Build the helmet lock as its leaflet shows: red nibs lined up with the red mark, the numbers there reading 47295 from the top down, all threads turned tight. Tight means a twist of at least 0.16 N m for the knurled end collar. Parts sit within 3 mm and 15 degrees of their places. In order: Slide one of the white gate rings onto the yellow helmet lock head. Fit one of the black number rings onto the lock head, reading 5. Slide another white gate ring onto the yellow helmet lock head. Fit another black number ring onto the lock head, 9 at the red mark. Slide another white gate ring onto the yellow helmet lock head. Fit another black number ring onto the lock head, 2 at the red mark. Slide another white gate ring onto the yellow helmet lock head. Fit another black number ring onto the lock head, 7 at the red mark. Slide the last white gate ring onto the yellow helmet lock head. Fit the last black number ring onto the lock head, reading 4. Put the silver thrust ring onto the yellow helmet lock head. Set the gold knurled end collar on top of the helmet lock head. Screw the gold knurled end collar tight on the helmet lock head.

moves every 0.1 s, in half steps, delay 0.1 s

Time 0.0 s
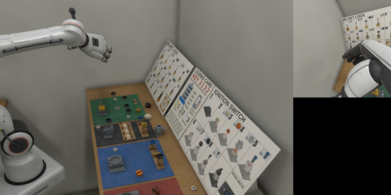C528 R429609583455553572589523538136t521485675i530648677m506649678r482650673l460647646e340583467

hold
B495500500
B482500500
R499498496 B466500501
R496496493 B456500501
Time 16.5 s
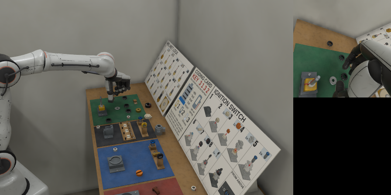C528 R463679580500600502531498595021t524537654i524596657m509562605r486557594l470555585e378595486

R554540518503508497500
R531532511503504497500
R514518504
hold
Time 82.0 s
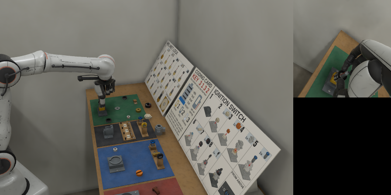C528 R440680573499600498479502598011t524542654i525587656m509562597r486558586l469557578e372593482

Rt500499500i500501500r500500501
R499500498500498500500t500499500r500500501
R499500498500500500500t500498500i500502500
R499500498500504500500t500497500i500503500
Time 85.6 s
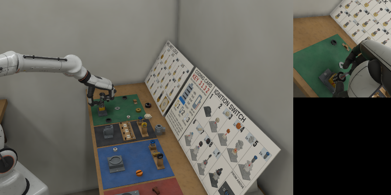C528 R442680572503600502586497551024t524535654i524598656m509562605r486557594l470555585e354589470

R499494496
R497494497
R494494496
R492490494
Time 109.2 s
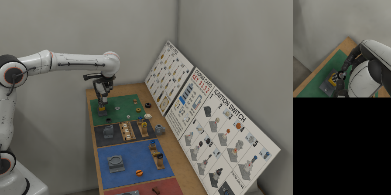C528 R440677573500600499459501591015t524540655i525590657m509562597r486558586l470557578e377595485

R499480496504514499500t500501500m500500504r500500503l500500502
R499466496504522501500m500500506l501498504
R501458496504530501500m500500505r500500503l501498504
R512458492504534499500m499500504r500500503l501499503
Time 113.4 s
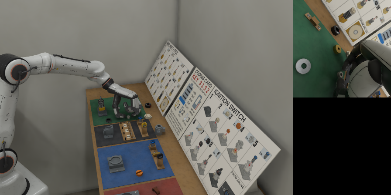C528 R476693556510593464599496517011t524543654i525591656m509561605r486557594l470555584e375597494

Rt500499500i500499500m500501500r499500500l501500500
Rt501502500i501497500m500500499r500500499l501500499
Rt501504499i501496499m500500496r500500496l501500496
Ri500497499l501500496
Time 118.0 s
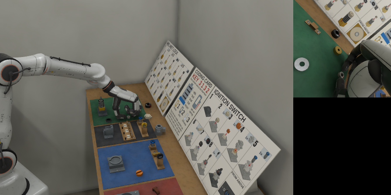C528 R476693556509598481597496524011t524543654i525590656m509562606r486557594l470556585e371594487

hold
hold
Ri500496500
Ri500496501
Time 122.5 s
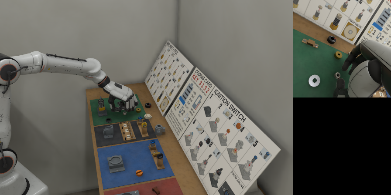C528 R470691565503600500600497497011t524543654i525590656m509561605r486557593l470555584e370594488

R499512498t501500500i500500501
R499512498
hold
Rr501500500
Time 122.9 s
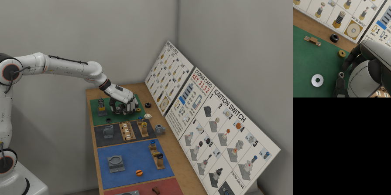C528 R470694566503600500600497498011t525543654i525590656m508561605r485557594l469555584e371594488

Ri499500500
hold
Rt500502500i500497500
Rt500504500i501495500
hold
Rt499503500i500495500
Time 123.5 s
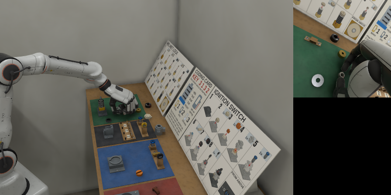C528 R470694566504600500600496498006t525547654i526586656m508561605r486557594l470555584e371594488

Rt499502500i500496500
Rt500502500i500496500
Rt500499500i499500500
Rt500500499i500499499m500501498r500500498l501501498
Rm500500496r500500496l501501497
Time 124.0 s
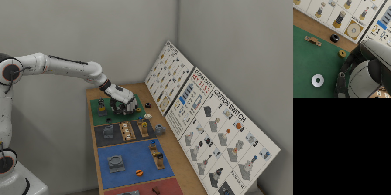C528 R470694566503600500600497498004t524548654i525584656m509561604r486557593l470555584e371594488

R499492498t500502500i500498500m500500495r500500496l501501496
R499482498500502500500m500500496r500500496l500500497
R499470498500506500500m500501497r499501497l500501497
R497462499500514500500i500498499m500501498r499501497
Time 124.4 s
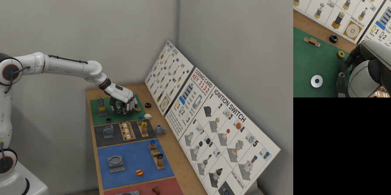C528 R470691566503600500600497496003t524548654i525583656m509562599r486557588l470556579e370594488

R498444501500522500500m500500498
R500428500500528500500t500502499
R499418498500534500500
R496416499498536501500
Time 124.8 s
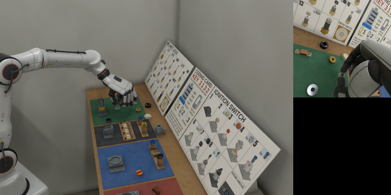C528 R470676566504600500597496475003t524548654i526583656m509562597r486558586l470557578e370594489

R485422501498536501500
R472432503498536501500
R447460507498536501500
R427490509498534501500
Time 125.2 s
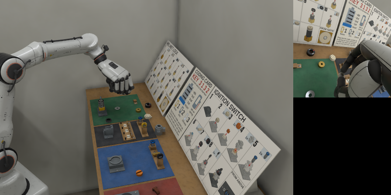C528 R463663566504600500586496450003t524548654i526583656m509562597r486558586l470557578e371596494

R415504511498536501500
R415506509497536503500
R423508509497532503500
R431512508499530503500
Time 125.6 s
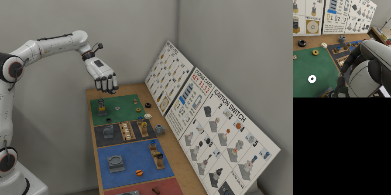C528 R446664569504600498570496429003t524548654i526583656m509562597r486558586l470557578e368597498

R447514507499524504500
R467514502499516504500
R485510499499508503500
hold
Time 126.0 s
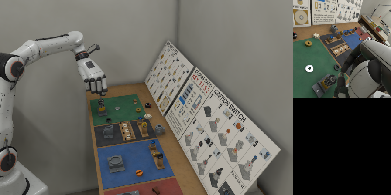C528 R438667570503600498561496421003t524548654i526583656m509562597r486558586l470557578e368598501

R499500498
hold
hold
R504504501
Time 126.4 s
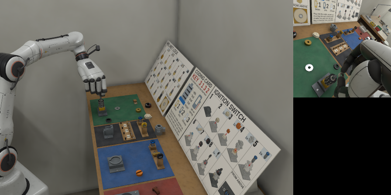C528 R438667570503600497561496421003t524548654i526583656m509562597r486558586l470557578e368598502

R508510506
R508514506
R503516501
R499516498
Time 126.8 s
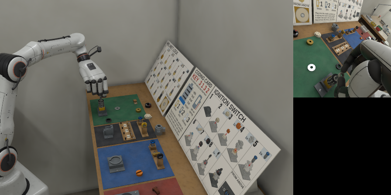C528 R439670572502600497561496421003t524548654i526583656m509562597r486558586l470557578e369599503

R499514498
R501514497
R499516496
R499514496
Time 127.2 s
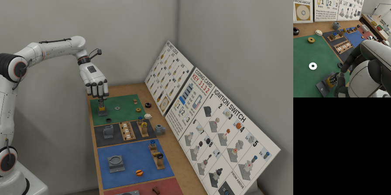C528 R439674572502600497561496421003t524548654i526583656m509562597r486558586l470557578e369599504

R499510498
R499506498
hold
hold
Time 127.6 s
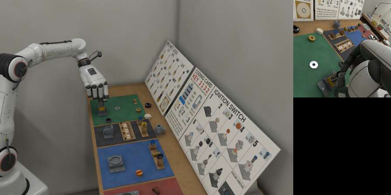C528 R439676572503600497561496421003t524548654i526583656m509562597r486558586l470557578e369599504

R499498498500502500500t501501500i500498500
Ri500499500
R499496498t500499500i500501500
R499496496500498500500
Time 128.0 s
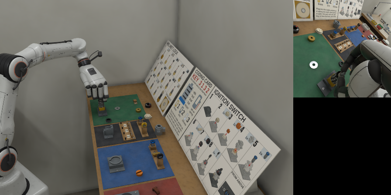C528 R439676572502600497560496420003t525548655i525583657m509562597r486558586l470557578e369600504

Rt500498500i500502500
R499494498500500500500t500497500i500503500
R501484497500506500500t500494500i499506500m500500501r500500501l500500501
R501474496500512500500t499490501i498511499m500500503r500500503l500500502
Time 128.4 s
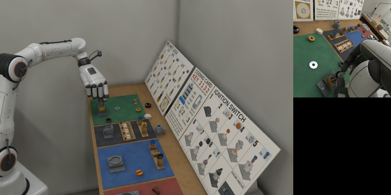C528 R439674572502600497559496419009t524544654i525588657m509562597r486558587l469557578e369600504

R503464491500520500500i499509500m500499505r500498504
R508460480500528500500t500496500m500500506r500499504l500500502
R517472461501534502500i500501500m500500505r500500503l500500502
R524488446501534502500r500500503l500500502
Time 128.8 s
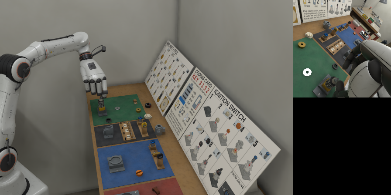C528 R441667567502600497542497409021t524537655i524596656m509561604r486557591l469557581e372601505

R528500438500534500500r500500502l501500502
R526506439498534501500l501499501
R522520444498536501500l501499501
R517538456498536501500
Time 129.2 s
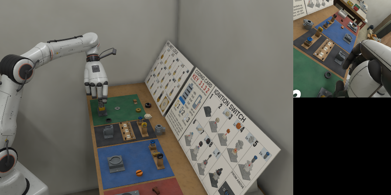C528 R446669555501600498517498401021t524537655i524596656m509561605r486557593l470556583e376601503

R510552473498532501500l500499501
R504558488498532501500
R501556496498530501500
R499552498500528500500l501500501
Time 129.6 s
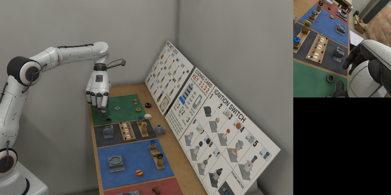C528 R448681552500600496492496400021t524537655i524596656m509561605r486557593l469555584e382605507

R499538498500522500500
R499524498500514500500
R499512498
R499502498503502501500
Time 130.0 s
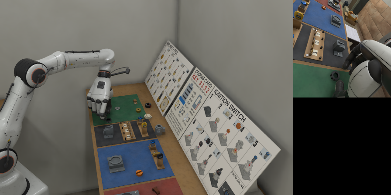C528 R448688552500600496481496402021t524537655i524596656m509561605r486557594l470555585e385608509

hold
R499498498500500500500
hold
R499500498
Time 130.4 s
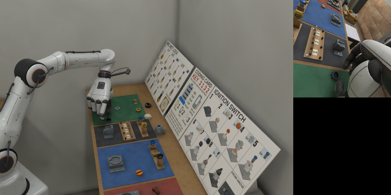C528 R448688552499600496480496402021t524537655i524596656m509561605r486557594l470555585e385608509

R501500496
R506510494
R511520490
R510522491
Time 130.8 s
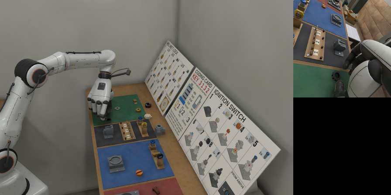C528 R449690551499600496480496402021t524537655i524596656m509561605r486557594l470555585e386608509

R503516495
R499512498
R500510500
R499506498
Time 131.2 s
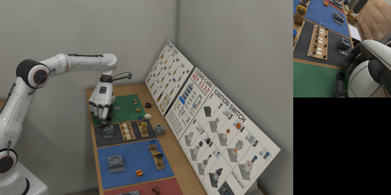C528 R450694551499600496480496402021t524537655i524596656m509561605r486557594l470555585e387609509

hold
hold
Rt500505500i500495500
hold
Ri500495500
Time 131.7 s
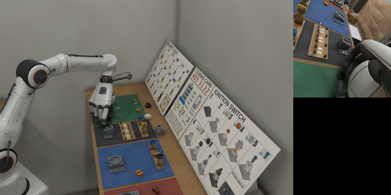C528 R450694551500600497480497402017t524539654i524594656m509561605r486557594l470555585e387608509

Ri501495500
Rt500501500
Rt500502500i500495500
Rt500499500i500499500
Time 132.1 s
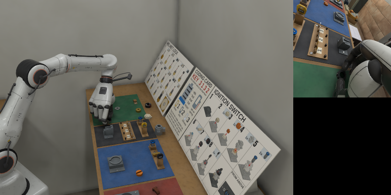C528 R450694551499600497480496402012t524542654i525589656m509561605r486557594l470555585e387608509

Rt501500500i500499499m500500498r500501498l500500498
R499496498m500500496r500500496l500500496
R499488498t500502500i500497500m500500496r500500496
R500472500m500500496r500501496l501501497
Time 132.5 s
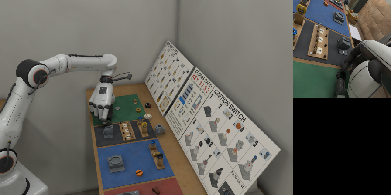C528 R450693551499600496480496402012t525542654i525588656m509561601r486557590l470556581e387608509

R499458498t500503499m500501497r500501497l501501497
R498440501t500503499m500501497r500501497
R497420505500498500500i500497499
R496426508500490500500
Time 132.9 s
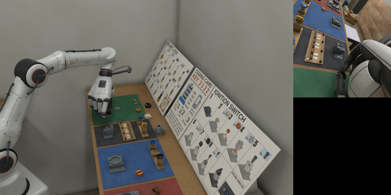C528 R449680551500600497481497402011t524542654i525587657m509562597r486558586l470557578e385607507

R496454508500476500500
R496482506500466500500
R495486504500462500500
R495484504500462500500
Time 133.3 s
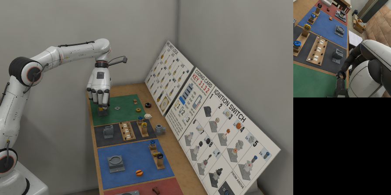C528 R449674553500600497504497400011t524542654i525587657m509562597r486558586l470557578e380603505

R496484506499462498500
R496486506499464498500
R496486506500464500500
R496486506502462499500
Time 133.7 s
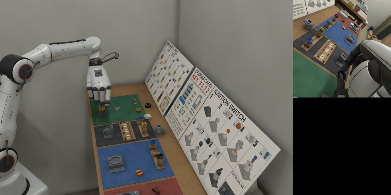C528 R448671554501600497532497405011t524542654i525587657m509562597r486558586l470557578e374599501

R494486508502462499500
R494486506502464499500
R496486508499464498500
R496486506501464497500
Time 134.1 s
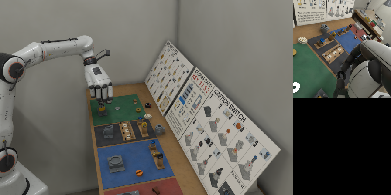C528 R447668557502600497558496418011t524542654i525587657m509562597r486558586l470557578e369596495

R496486506502462499500
R496486506502462499500
R494486508502464499500
R496486508502464499500
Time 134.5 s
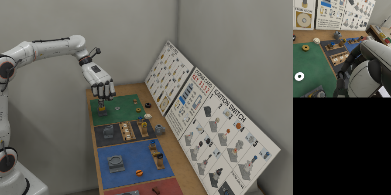C528 R446666559502600498579497438011t524542654i525587657m509562597r486558586l470557578e364593487

R496486508502462499500
R496486506502464499500
R496486506502464499500
R496486506502464499500
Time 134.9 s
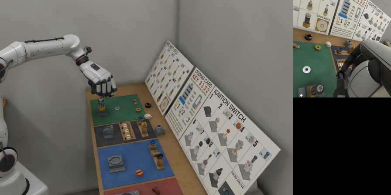C528 R446663561503600498593497463011t524542654i525587657m509562597r486558586l470557578e359591480

R498486507502462499500
R498486507502462499500
R496486508502464499500
R496486508502464499500
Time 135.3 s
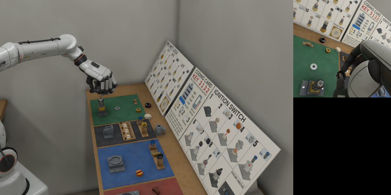C528 R445661563503600499600497491011t524542654i525587657m509562597r486558586l470557578e356589473

R498486507502464499500
R498486507502462499500
R496488508502462499500
R496488508502464499500
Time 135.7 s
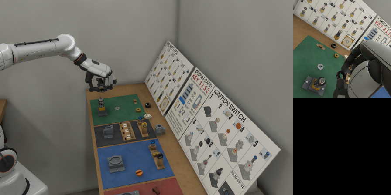C528 R444658565504600500598497520011t524542654i525587657m509562597r486558586l470557578e353589468

R497488509503464501500
R497490509503464501500
R497492509503464501500
R497494509502464499500
